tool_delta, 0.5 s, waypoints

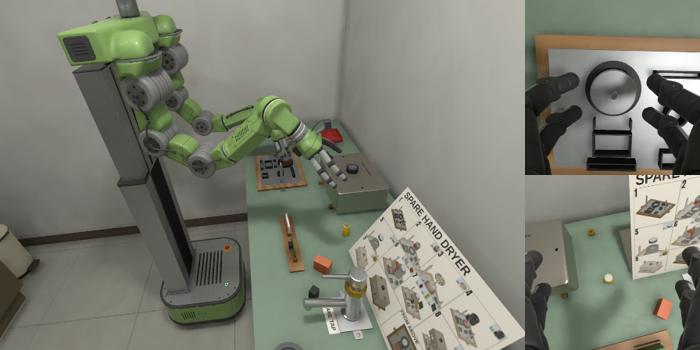R 184 491 714, 70 71 -9, -13 0 -99, 126, tips 18 -74 147, 18 74 147, -18 74 147, -18 -74 147. L 51 717 1205, 29 96 3, 8 0 -100, 63, tips 19 39 146, 18 -39 146, -18 -39 147, -18 40 146. Base. Camera 807, -5 58 82, 100 8 0

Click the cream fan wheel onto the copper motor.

R500500500t500500500i500500500m500500500r500500500 L509494483501500498482t500489500i500511500m500511500r500489500 B500500500
